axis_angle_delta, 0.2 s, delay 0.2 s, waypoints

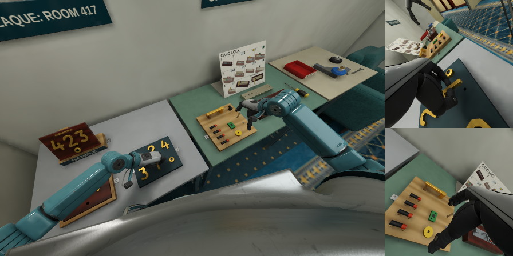R 412 -355 189, 0 0 -100, 100 0 0, 96, tips 15 -12 123, 21 106 124, 4 106 125. L 344 93 42, 3 -9 -100, -30 95 -9, 0, tips 17 -34 106, 19 -55 108, 7 -44 65. Base. Camera 93 -18 676, 55 -14 -82, -25 -97 0

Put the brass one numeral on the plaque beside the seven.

right position: 0.0 0.0 0.0
left position: -0.5 2.2 1.0; rotation: 0.04 0.29 -0.96 0.8; thumb: 0.0 -0.6 -0.2; index: 0.0 0.6 -0.3; middle: 0.0 -0.1 -0.2
base: 0.0 0.0 0.0
